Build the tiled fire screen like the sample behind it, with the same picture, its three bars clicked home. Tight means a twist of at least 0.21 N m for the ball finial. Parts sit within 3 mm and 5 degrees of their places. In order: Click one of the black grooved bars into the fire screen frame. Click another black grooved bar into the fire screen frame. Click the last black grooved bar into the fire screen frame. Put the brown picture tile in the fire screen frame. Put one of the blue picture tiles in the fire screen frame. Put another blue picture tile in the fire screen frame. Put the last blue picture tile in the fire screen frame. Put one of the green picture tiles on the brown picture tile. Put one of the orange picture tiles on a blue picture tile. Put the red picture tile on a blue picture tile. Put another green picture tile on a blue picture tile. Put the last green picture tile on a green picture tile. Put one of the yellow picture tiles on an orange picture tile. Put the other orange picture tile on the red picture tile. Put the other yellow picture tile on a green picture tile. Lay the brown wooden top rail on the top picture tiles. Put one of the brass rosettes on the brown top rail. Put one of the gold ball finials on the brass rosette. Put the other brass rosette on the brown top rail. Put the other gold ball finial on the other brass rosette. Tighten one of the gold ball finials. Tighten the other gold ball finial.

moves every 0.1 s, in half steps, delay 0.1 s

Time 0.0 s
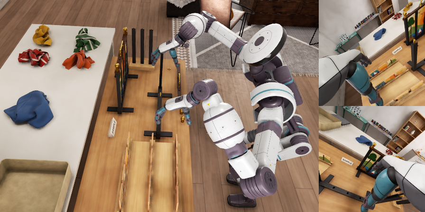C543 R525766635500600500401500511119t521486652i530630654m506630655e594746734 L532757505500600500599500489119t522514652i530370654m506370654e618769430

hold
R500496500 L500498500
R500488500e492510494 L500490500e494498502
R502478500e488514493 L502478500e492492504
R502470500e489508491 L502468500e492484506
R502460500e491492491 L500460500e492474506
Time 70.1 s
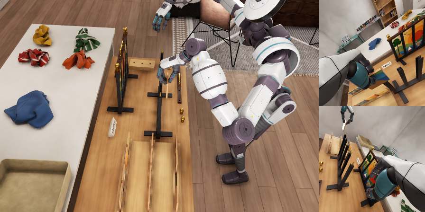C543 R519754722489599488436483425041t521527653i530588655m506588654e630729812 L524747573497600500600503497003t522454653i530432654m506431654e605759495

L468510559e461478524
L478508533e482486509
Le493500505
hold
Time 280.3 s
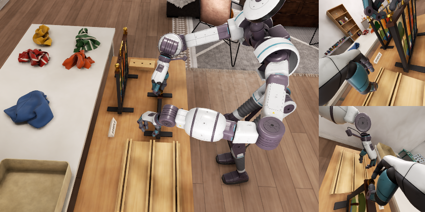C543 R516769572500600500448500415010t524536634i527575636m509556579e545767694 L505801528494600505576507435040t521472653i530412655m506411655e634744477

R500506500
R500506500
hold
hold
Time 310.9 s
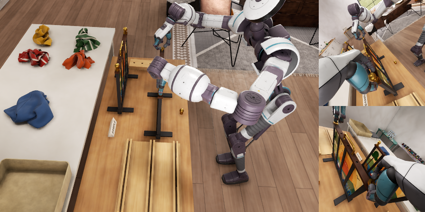C543 R520769682499600500417500445010t525535634i527576636m509555579e590769785 L517765571500600500501500400037t522471653i533414655m509414654e608718488

R500506500
R500506500
R500506500
R500504500t499509496m500501499
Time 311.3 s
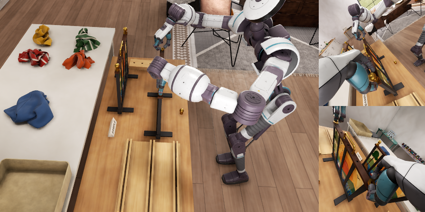C543 R520770682499600500417500445010t525535634i527576636m509555579e591769785 L517765571500600500501500400037t522471653i533414655m509414654e608718488

hold
R500500500
hold
hold
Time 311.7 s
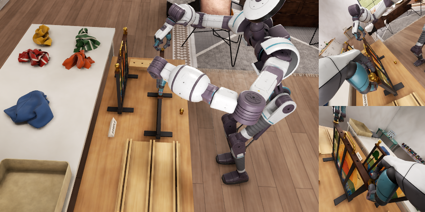C543 R520770682499600500417500445010t524535634i527576636m509556578e591769785 L517765571500600500501500400037t522471653i533414655m509414654e608718488

R500504500
R500510500
R500514500
R500512500t499507497i501492496
Rt500502499i501497499
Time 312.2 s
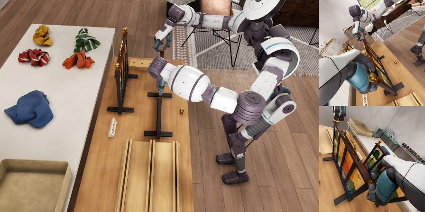C543 R520772682499600500417500445010t524535634i527576636m509556578e592770785 L517765571500600500501500400037t522471653i533414655m509414654e608718488

Rt500499500i500501500
hold
Rt500498500i500502500
Rt500497500i499505500m500499505
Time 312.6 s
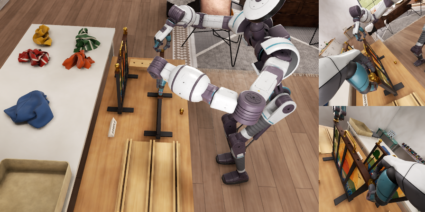C543 R520773682499600500417500445012t524535634i527577636m509556578e592770786 L517765571500600500501500400037t522471653i533414655m509414654e608718488

Rt500495500i499508500m500499507
Rm500500507
Rt500499500m500500507
Rm500500507
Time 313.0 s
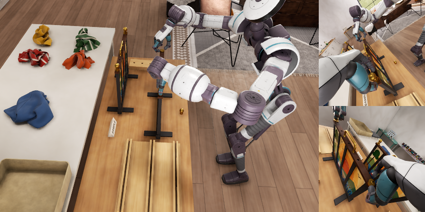C543 R520773682499600500417500445020t524530634i526585636m509555586e592770786 L517765571500600500501500400037t522471653i533414655m509414654e608718488

Rm500499506
hold
hold
R500480500t500498500i499502500
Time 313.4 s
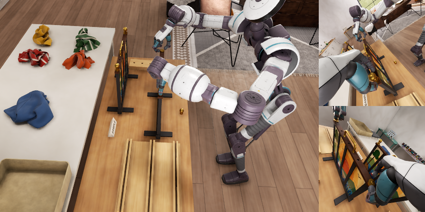C543 R520773682499600500417500445019t524530634i526585636m509554593e592770786 L517765571500600500501500400037t522471653i533414655m509414654e608718488

R500460500
R500448500
R500454500i500501499
R500472500
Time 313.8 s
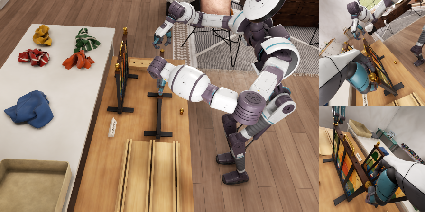C543 R520765682499600500417500445022t524529634i525587636m509554593e590768785 L517765571500600500501500400037t522471653i533414655m509414654e608718488

hold
R500500500
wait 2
Rt500499501i500501503m500500501
Rt501493509i500510512m499501514
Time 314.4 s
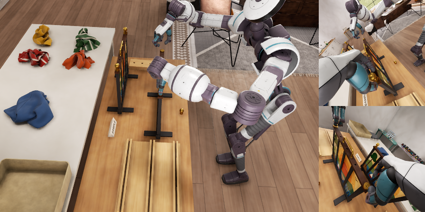C543 R520763682499600500417500445022t524529634i525588635m509554593e588767784 L517765571500600500501500400037t522471653i533414655m509414654e608718488

Rt501478518i501525519m498513538
Rt499467517i506535514m499548555
Rt500467508i506529505m501571544
Rt497480501i507514500m502552521
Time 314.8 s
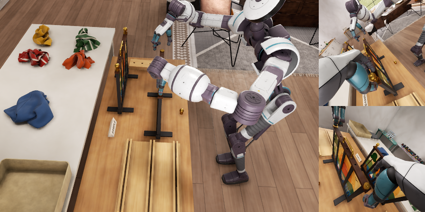C543 R520763682499600500417500445081t524501653i528621655m507583645e588767784 L517765571500600500501500400037t522471653i533414655m509414654e608718488

Ri504504499m502529502
Rt498497499m501512499
hold
hold
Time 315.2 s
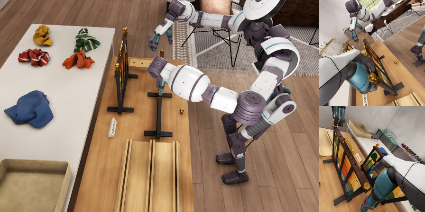C543 R520763682499600500417500445119t521487652i533625655m509628654e588767784 L517765571500600500501500400037t522471653i533414655m509414654e608718488

hold
Rm500501500
hold
R505500497500498500500t500508501i501502499m500497500
R520498489500494500500t500511501i501498499m500493500
R540496476500486500500t500513501i501495499m500490500
R565498462500478500500t500511500i500493498m500489500
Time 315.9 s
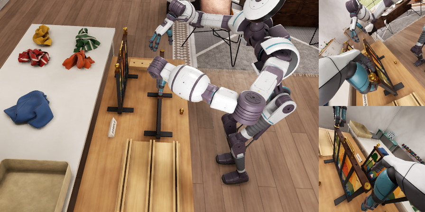C543 R522763682499600500418500443111t522493653i533623656m509627654e588767784 L517765571500600500501500400037t522471653i533414655m509414654e608718488

R581504451500472498500t500511500i500492499m500489500
R587516444500466498500t500510500i500491500m500489500
R585530439500464498500t500511500i500490500m500490500
R580548436500464498500t500511500i500490500m500490500
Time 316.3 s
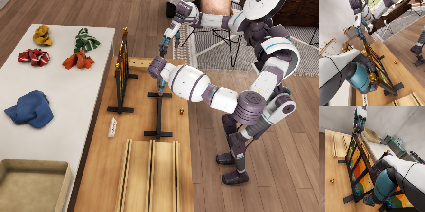C543 R536763672499600501429500429085t522507653i534612654m509613654e587768783 L517765571500600500501500400037t522471653i533414655m509414654e608718488

R570562437500466498500t500511500i500490500m500489500
R557574441500470498500t500509500i500490500m500489500
R548584443498474498500t500502500i500495500m500495500
R539590448498478500500t500501500i500495500m500495500
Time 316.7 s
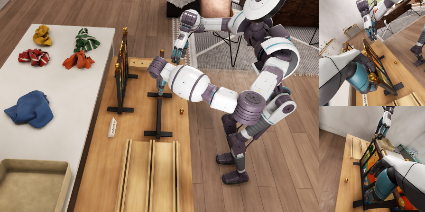C543 R550775660499600502448501415058t522520653i534599654m509599654e586776778 L517765571500600500501500400037t522471653i533414655m509414654e608718488

R534596453498482500500t500498500i500499500m500499500
R530598456500486500500t500504500i500498500m500497500
R525602458500490500500t500501500
R521602459500492500500t500502500m500499500
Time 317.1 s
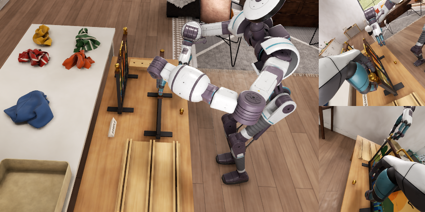C543 R557794650500600501459501409054t522521653i534596654m509595654e590787774 L517765571500600500501500400037t522471653i533414655m509414654e608718488

R517604460t500507499i500495499m500496499
R514604464498496500500t499500500i500498500m500499500
R514604464t500498500m500501500
R514606466t500497501m500501501
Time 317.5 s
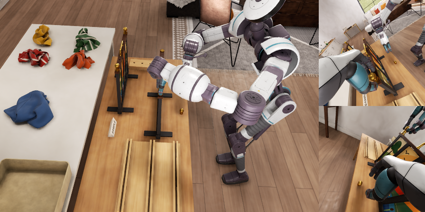C543 R561814642500600501463501407046t522526653i534592654m509592654e596798769 L517765571500600500501500400037t522471653i533414655m509414654e608718488

R512604467
R509596473
R506582479500498502500
R504562489
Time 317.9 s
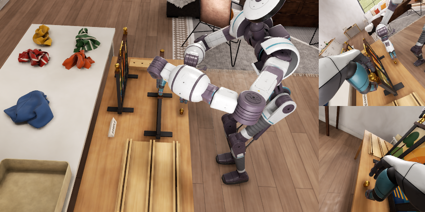C543 R563835635501600501464501407050t521523654i534593654m509593655e603808765 L517765571500600500501500400037t522471653i533414655m509414654e608718488

R503542496
R500520500
hold
hold
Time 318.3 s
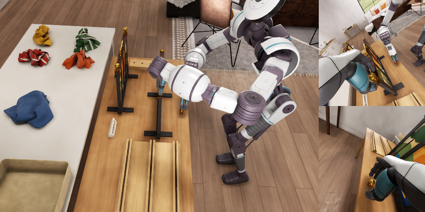C543 R564844634500600501465501406050t521523654i534593654m509593655e606811764 L517765571500600500501500400037t522471653i533414655m509414654e608718488

hold
hold
R489506492
R478512484e483504483
R471518479
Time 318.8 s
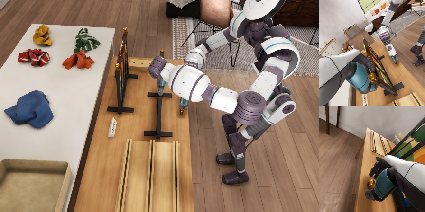C543 R562845633500600500465500406050t521523654i534593654m509593655e606811764 L517765571500600500501500400037t522471653i533414655m509414654e608718488

R471520481t500503500i500499500m500498500
R480526486t500506500i500495500m500495500
R489532492m500495500
R498534498t500501500i500499500m500499500
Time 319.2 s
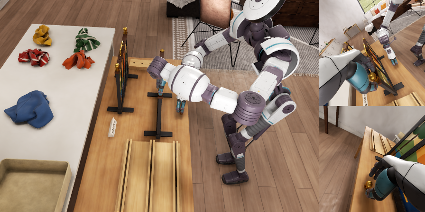C543 R558850630500600501465501406043t522527654i534590654m509590655e603813759 L517765571500600500501500400037t522471653i533414655m509414654e608718488

R500528500t500506499i500499500m500497499
R500518500t500501500i500498500m500499500
R500508500i500498500
hold
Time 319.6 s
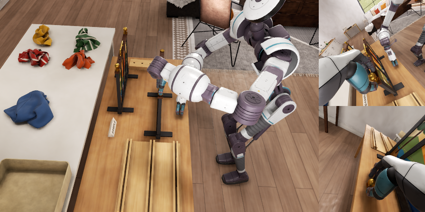C543 R557855629500600500465500406037t522530653i534588654m509587654e605814759 L517765571500600500501500400037t522471653i533414655m509414654e608718488

Rt500501500i500499500m500498500
Rt500505500i500496500m500495500
Ri500496500m500495500
Rt500505500i500495500m500495500
Rt500505500i500495500m500495500
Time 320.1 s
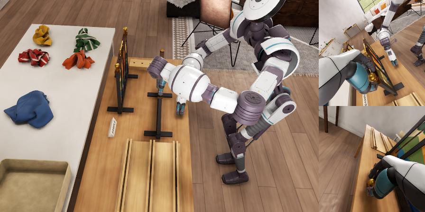C543 R557855629500600500465500406030t522533654i534584654m509583655e605814759 L517765571500600500501500400037t522471653i533414655m509414654e608718488

Rt500505500i500495500m500495500
Rt500499500i500495500m500495500
Rt500504499i500499500m500498499
Rt501513496i499496498m500496497
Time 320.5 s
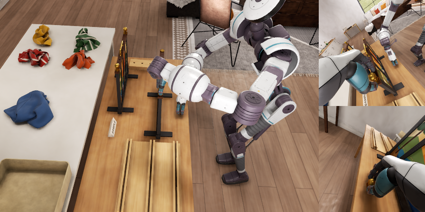C543 R557855629500600500465500406023t522536654i534580655m509578655e605814759 L517765571500600500501500400037t522471653i533414655m509414654e608718488

Rt502522493i499493497m500493496
Rt502522493i499491497m500491496
Rt501520494
Rt501519494i498490497
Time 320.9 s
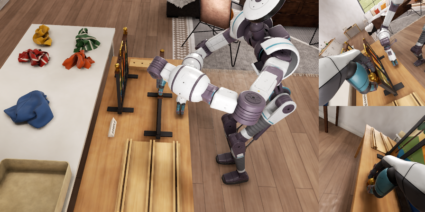C543 R557855629500600501465500406019t522539653i534579654m509578654e605814759 L517765571500600500501500400037t522471653i533414655m509414654e608718488

hold
hold
R500480500
R498458502
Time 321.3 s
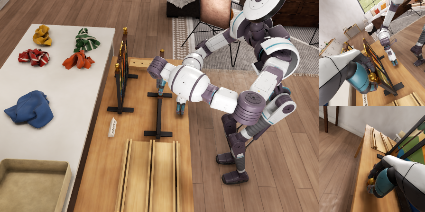C543 R557855629500600501465500406019t522539653i534579654m509578654e605814759 L517765571500600500501500400037t522471653i533414655m509414654e608718488

R494436509500498500500
R491426519500496500500
R484410532500492500500
R481400541500488500500
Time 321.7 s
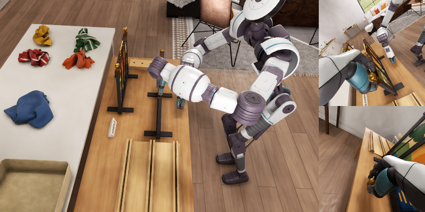C543 R556842632499600500466500406019t522539653i534579654m509578654e601811761 L517765571500600500501500400037t522471653i533414655m509414654e608718488

R476394549500486498500
R475394551500486498500
R473392550500486498500
R474392548500486500500
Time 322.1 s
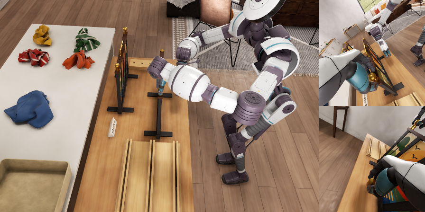C543 R552821642499600500475500403019t522539653i534579654m509578654e595799768 L517765571500600500501500400037t522471653i533414655m509414654e608718488

R474390546500486498500
R474390546500486498500
R474390546502486498500
R473390542502486500500
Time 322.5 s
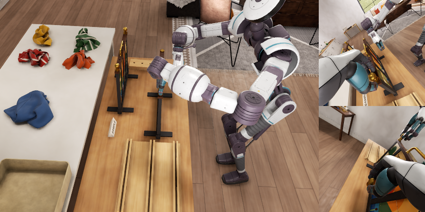C543 R547800651499600500485500401019t522539653i534579654m509578654e589787773 L517765571500600500501500400037t522471653i533414655m509414654e608718488

R471388540500488500500e468440509
R467390539500490498500e467440505
R460396546500490498500
R450406554500490498500
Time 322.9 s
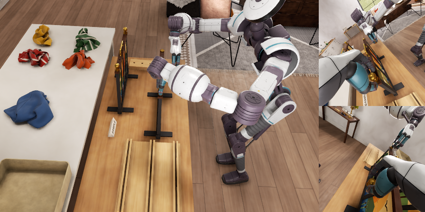C543 R542778659499600501493501400019t522539653i534579654m509578654e583775775 L517765571500600500501500400037t522471653i533414655m509414654e608718488

R440416565500492500500
R437428571500494500500
R435440572502494500500
R438450569502494500500
